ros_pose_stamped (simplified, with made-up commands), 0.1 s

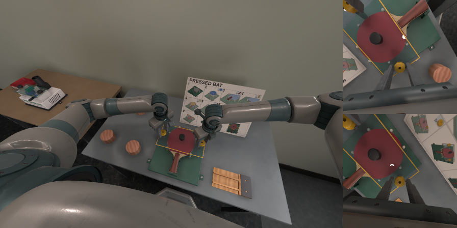R 467 -56 909, 0 0 -100, 67 -74 0, 45. L 466 177 910, 0 0 -100, -88 47 0, 45. Base. Camera 127 22 1565, 59 18 -79, 29 -96 0
right_pose: {position: {x: 0.4666, y: -0.0560, z: 0.9095}, orientation: {x: 0.933, y: 0.360, z: 0.000, w: 0.002}}
right_gripper: {position: 0.0452}
left_pose: {position: {x: 0.4664, y: 0.1767, z: 0.9097}, orientation: {x: -0.513, y: 0.858, z: 0.000, w: 0.000}}
left_gripper: {position: 0.0452}
base: {forward: 0.0000, left: 0.0000, turn_left: 0.000}

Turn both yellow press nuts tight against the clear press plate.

right_pose: {position: {x: 0.4667, y: -0.0562, z: 0.9091}, orientation: {x: 0.933, y: 0.359, z: 0.000, w: 0.002}}
right_gripper: {position: 0.0322}
left_pose: {position: {x: 0.4664, y: 0.1765, z: 0.9103}, orientation: {x: -0.512, y: 0.859, z: 0.000, w: 0.000}}
left_gripper: {position: 0.0322}
base: {forward: 0.0002, left: 0.0001, turn_left: 0.000}
